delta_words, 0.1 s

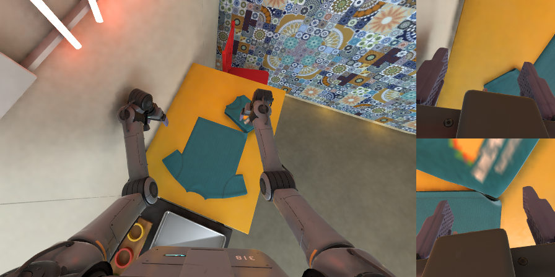R 230 779 372, 0 100 0, 98 0 -19, 85. L -261 731 333, 0 100 0, 98 0 -18, 86. Base. Camera 1697, 0 95 31, 100 0 0

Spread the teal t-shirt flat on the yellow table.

R right 0 L right 0 B501494513
